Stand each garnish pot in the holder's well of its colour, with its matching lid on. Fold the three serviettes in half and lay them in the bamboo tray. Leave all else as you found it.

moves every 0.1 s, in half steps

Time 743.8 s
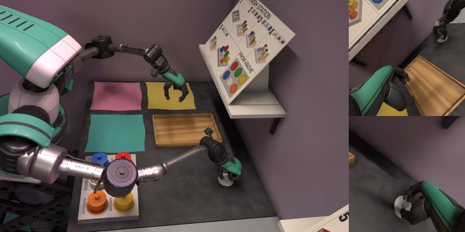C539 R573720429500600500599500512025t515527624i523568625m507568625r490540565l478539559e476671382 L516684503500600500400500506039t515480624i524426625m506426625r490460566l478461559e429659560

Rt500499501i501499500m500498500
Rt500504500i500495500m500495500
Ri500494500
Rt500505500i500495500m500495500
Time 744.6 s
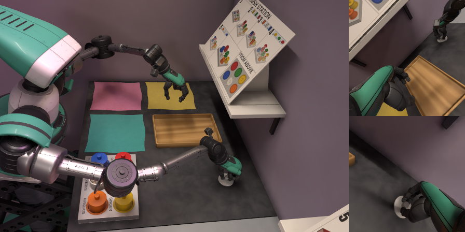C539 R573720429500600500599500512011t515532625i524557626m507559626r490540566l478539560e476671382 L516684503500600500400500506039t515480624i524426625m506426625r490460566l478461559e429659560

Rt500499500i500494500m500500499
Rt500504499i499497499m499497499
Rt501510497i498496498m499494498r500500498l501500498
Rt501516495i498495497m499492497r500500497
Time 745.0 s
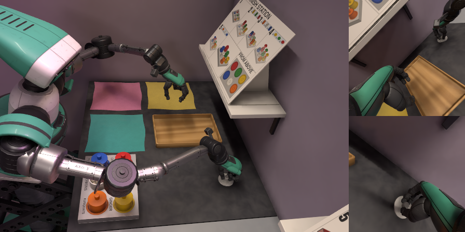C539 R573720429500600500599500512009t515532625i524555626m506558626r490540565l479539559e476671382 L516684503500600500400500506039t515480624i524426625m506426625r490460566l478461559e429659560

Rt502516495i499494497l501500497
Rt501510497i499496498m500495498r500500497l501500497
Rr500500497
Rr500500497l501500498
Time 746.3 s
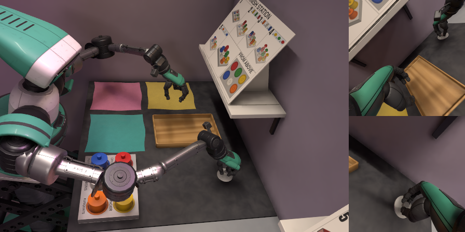C539 R569711429501600500599499512008t515533624i524555625m506558626r490541557l478540552e476669377 L516684503500600500400500506039t515480624i524426625m506426625r490460566l478461559e429659560

R453458495t500511497m500494497
R443462494500496502500t500513496i499495498m500493497r499501499l500501499
R434468494500490502500t501514496i499494498r500501499
R424472491500484502500e476506437
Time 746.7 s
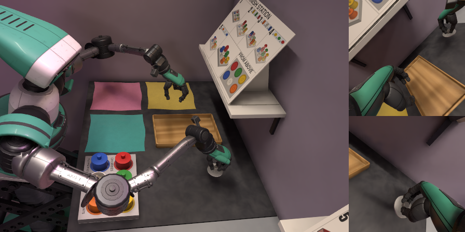C539 R557704428501600500599499516008t515534624i524555625m506558626r490542556l478541551e473668365 L516684503500600500400500506039t515480624i524426625m506426625r490460566l478461559e429659560

R414474491500480502500m500492496e472508435
R406474492500478502500
R400478493500474502500
R398482493500472502500
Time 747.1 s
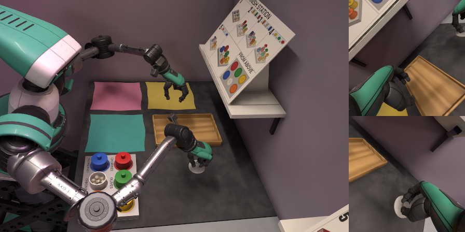C539 R537699426501600501595499532008t515533624i524555625m507558625r490543556l478541551e466669351 L516684503500600500400500506039t515480624i524426625m506426625r490460566l478461559e429659560

R400486491498472502500
R403490490498474502500
R406494492500476502500
R408498493501478504500
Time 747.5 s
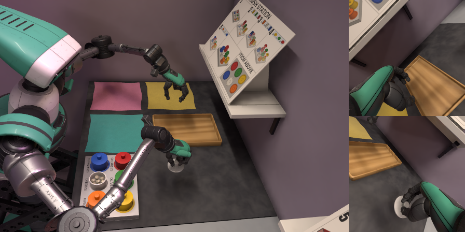C539 R517698424501600500588499548008t515533624i524555625m507558625r490543556l478541551e458669339 L516684503500600500400500506039t515480624i524426625m506426625r490460566l478461559e429659560

R408498493501478504500
R410498493500478502500
R410498493500478502500
R408498493500478502500
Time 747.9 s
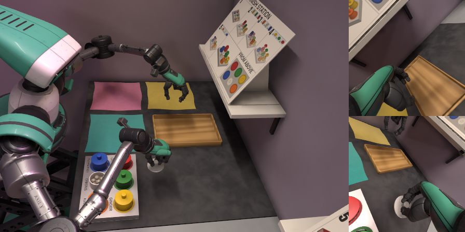C539 R499698422500600500579500561008t515533624i524555625m507558625r490543556l478541551e449667331 L516684503500600500400500506039t515480624i524426625m506426625r490460566l478461559e429659560

R410498493500478502500
R428500494500482502500
R449500497500486502500
R473500498
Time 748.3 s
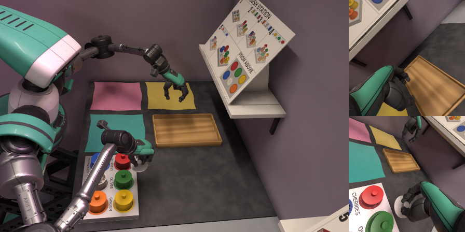C539 R485698421500600500572500570008t515533624i524555625m507558625r490543556l478541551e441665325 L516684503500600500400500506039t515480624i524426625m506426625r490460566l478461559e429659560

hold
hold
hold
B496499500
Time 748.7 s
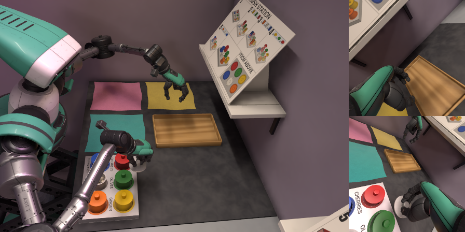C539 R485698421500600500571500570008t515533624i524555625m507558625r490543556l478541551e441665324 L516684503500600500400500506039t515480624i524426625m506426625r490460566l478461559e429659560

B485498500
B470496500
B456494500
B447493500
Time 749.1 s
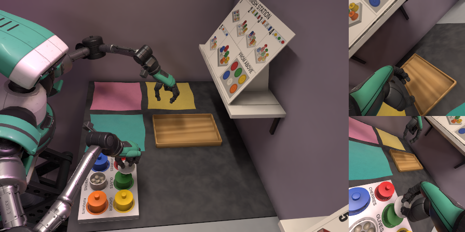C539 R472698417499600500571500570008t515533624i524555625m507558625r490543556l478541551e430665321 L503685499500600500400500506039t515480624i524426625m506426625r490460566l478461559e419659557

B444492500
B447493500
B456494500
B470496500
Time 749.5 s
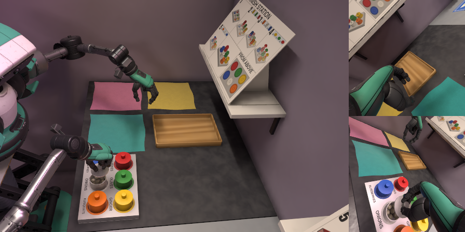C539 R451697412500600500571500570008t515533624i524555625m507558625r490543556l478541551e409665316 L482684494501600500400501506039t515480624i524426625m506426625r490460566l478461559e397659552

hold
hold
hold
hold
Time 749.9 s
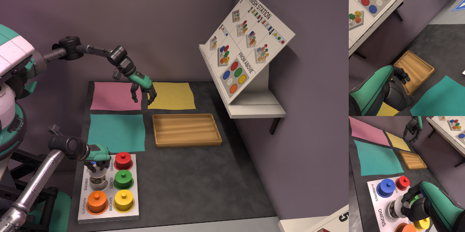C539 R451698412499600500571500570008t515533624i524555625m507558625r490543556l478541551e406665315 L482685494500600500400500506039t515480624i524426625m506426625r490460566l478461559e394659551

hold
hold
hold
hold
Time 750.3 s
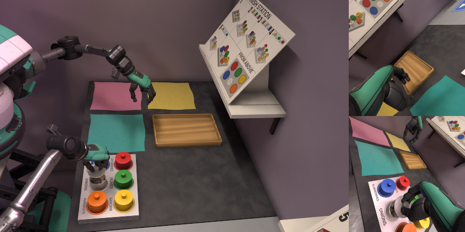C539 R450698412500600500571500570008t515533624i524555625m507558625r490543556l478541551e406665315 L481684493500600500400500506039t515480624i524426625m506426625r490460566l478461559e394659551

hold
hold
hold
R500508500
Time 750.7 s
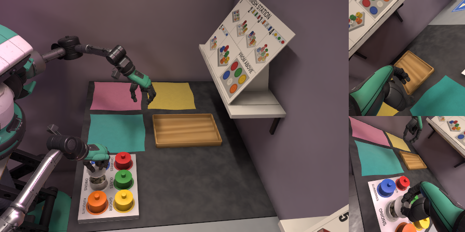C539 R450698412500600500571500570008t515533624i524555625m507558625r490543556l478541551e406665315 L481684493500600500400500506039t515480624i524426625m506426625r490460566l478461559e394659551

R500518500
R500526498
R498526498
R498524500
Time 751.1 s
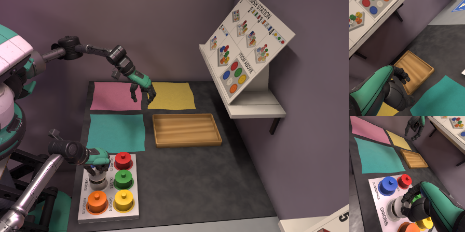C539 R450703412500600500571500570008t515533624i524555625m507558625r490543556l478541551e405666315 L481684493500600500400500506039t515480624i524426625m506426625r490460566l478461559e394659551

R498520500
R500514500
R500510500
R500508500
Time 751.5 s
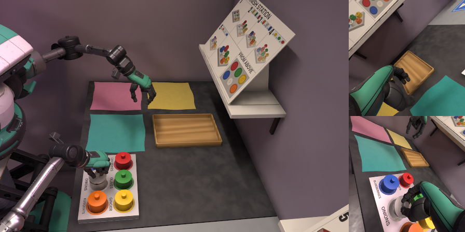C539 R450706412500600500571500570008t515533624i524555625m507558625r490543556l478541551e404667315 L481684493500600500400500506039t515480624i524426625m506426625r490460566l478461559e394659551

R500508500
R500508500
R500508500
R498506500
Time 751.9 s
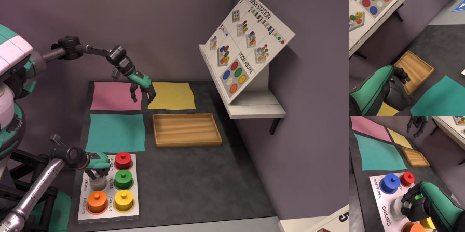C539 R450708412500600500571500570008t515533624i524555625m507558625r490543556l478541551e404667315 L481684493500600500400500506039t515480624i524426625m506426625r490460566l478461559e394659551

R498506500
hold
R500504500
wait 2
R500502500
R500500500t501511497i499497499m499494498
Rt500504499i500499500m500498499
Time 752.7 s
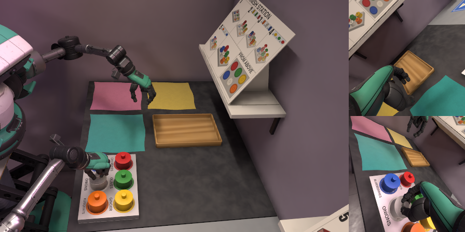C539 R450708412499600500571500570008t515534624i524555625m506558625r490543556l478541551e404667315 L481684493500600500400500506039t515480624i524426625m506426625r490460566l478461559e394659551

Rt500499500i500501500m500501500
Rt500499500i500501500
Rt500498500i500502500m500502500
Rt500497500i500503500m500502500
Rt500494500i500508500m500506500r500499502l500499501
Rt500488500i501515500m500512500r500497503l501498503
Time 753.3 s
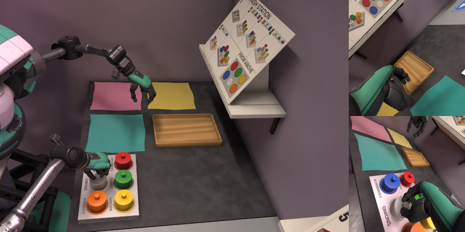C539 R450708412500600500571500570015t515530624i524559625m507562625r490542556l478541551e404667315 L481684493500600500400500506039t515480624i524426625m506426625r490460566l478461559e394659551

Rt500488500i500512500m500509500r500498506l501498505
Rt500490500i499507500r500499504
Rt500494500r500500503
Rt500501500i499500500m500501500r500501504l500500502
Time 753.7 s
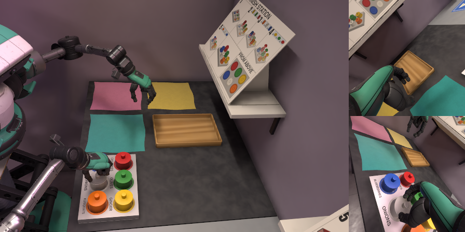C539 R450708412500600500571500570038t515518624i524571625m507570625r490540561l479539556e404667315 L481684493500600500400500506039t515480624i524426625m506426625r490460566l478461559e394659551

Rt500505500r500500504
Ri500499500l500500502
Rr500500502
Rt500504500i500498500m500498500l501500502
Rt501509498i500495499m500495499r500500498l501500499
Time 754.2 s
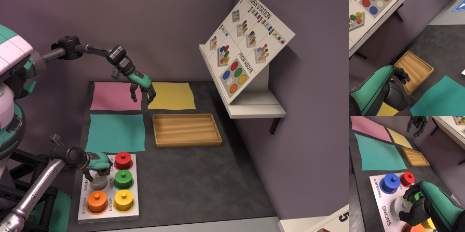C539 R450708412500600500571500570033t515522624i523570625m507571625r490540566l478539558e404667315 L481684493500600500400500506039t515480624i524426625m506426625r490460566l478461559e394659551

R500498500t500501500i500501500m499500500r500500501l500500501
R500490500t500498500m500502500r500500501l500500501
R498480500t499494501i500505501m500504501r500500501
R498470500
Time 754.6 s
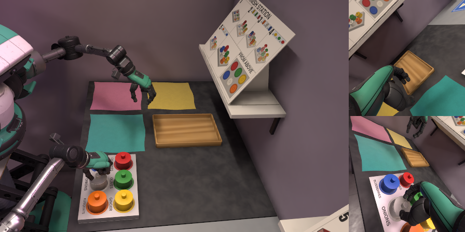C539 R450706412500600500571500570032t515523624i523571625m506571625r490540566l479539559e404667315 L481684493500600500400500506039t515480624i524426625m506426625r490460566l478461559e394659551

R500464500t500497500i500502500m500502500
R509458505500502500500
R520458509500504500500i500501500m500502500
R539458516500508500500t500499500i500501500
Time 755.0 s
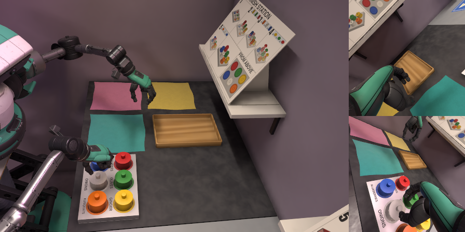C539 R452698413500600500572500569037t515520624i523573626m506573625r490540566l479539559e407666316 L481684493500600500400500506039t515480624i524426625m506426625r490460566l478461559e394659551

R554460520500512500500t500499500i500502500
R552466523500512500500m500501500
R539474518500510498500
R520486509
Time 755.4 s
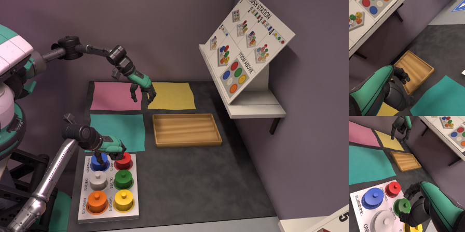C539 R462691417500600500577500563039t515520624i523575626m506574625r490540566l479539559e417667323 L481684494500600500400500506039t515480624i524426625m506426625r490460566l478461559e394659551

R507494503
R500500500500500500500
hold
E502500
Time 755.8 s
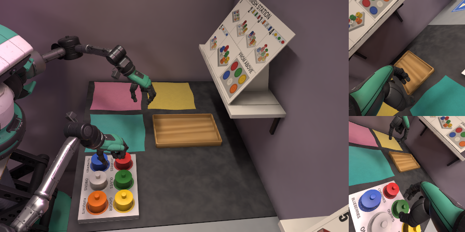C539 R463690417500600500578500563040t515520624i523575626m506574625r490540566l479539559e418667324 L481684493500600500400500506039t515480624i524426625m506426625r490460566l478461559e394659551

E518504
E547509
E582516
E609522
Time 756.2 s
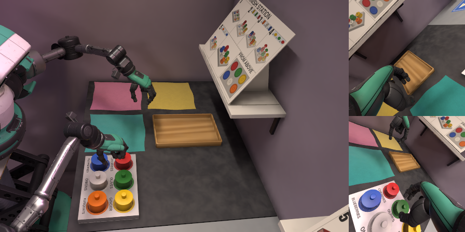C539 R463691417500600500578500563040t515520624i523575626m506574625r490540566l479539559e418667324 L481684493500600500400500506039t515480624i524426625m506426625r490460566l478461559e394659551

E620524
E611523
E585517
hold
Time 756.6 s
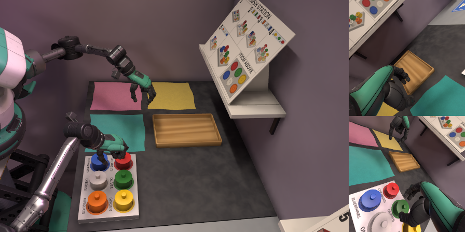C539 R463691417500600500578500563040t515520624i523575626m506574625r490540566l479539559e418667324 L481684493500600500400500506039t515480624i524426625m506426625r490460566l478461559e394659551

hold
hold
hold
hold
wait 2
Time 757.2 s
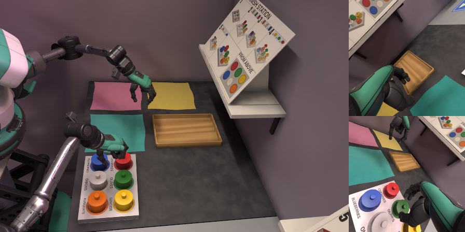C539 R463691417500600500578500563040t515520624i523575626m506574625r490540566l479539559e418667324 L481684493500600500400500506039t515480624i524426625m506426625r490460566l478461559e394659551

B500497500
B500487500
B499474500
B499465500
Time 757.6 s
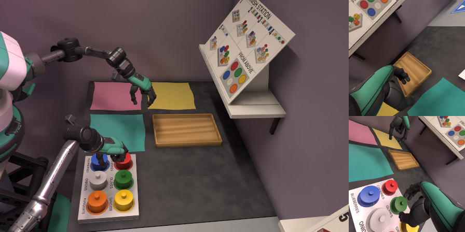C539 R463690411500600500578500563040t515520624i523575626m506575625r490540566l479539559e418667319 L482685487500600499400500506039t515480624i524426625m506426625r490460566l478461559e395659546

B499466500
B500475500
hold
hold
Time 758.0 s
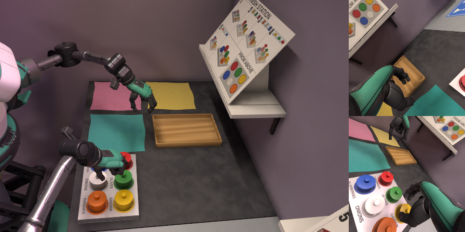C539 R464691401500600501578500563040t515520624i523575626m506575625r490540566l479539559e419667309 L483684477500600500400500506039t515480624i524426625m506426625r490460566l478461559e396659535

hold
hold
hold
hold
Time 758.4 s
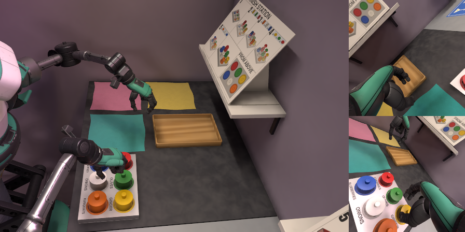C539 R464691401500600500578500563040t515520624i523575626m506575625r490540566l479539559e419667309 L483684478500600500400500506039t515480624i524426625m506426625r490460566l478461559e396659535

hold
hold
L493502507500508500500
L485506512500516500500
